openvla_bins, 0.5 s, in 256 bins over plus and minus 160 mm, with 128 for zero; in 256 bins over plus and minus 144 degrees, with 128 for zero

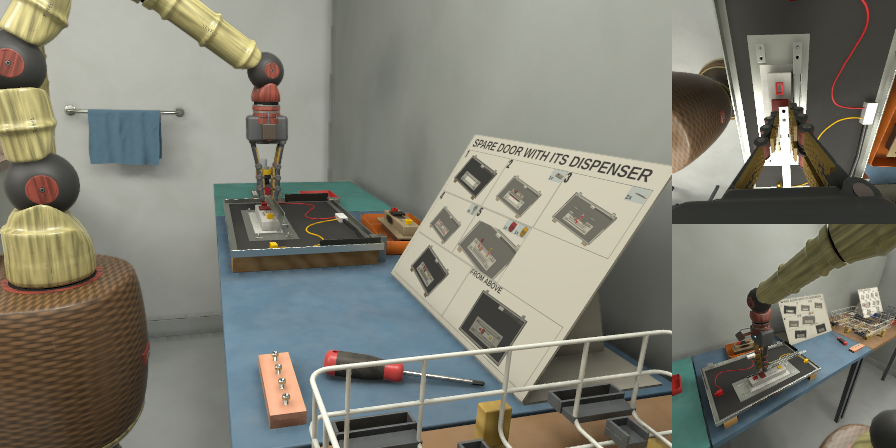R -162 -77 1196, -1 97 25, 97 -5 26, 15. Camera 301, 2 -97 -25

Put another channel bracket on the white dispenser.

84 124 191 128 129 128 0
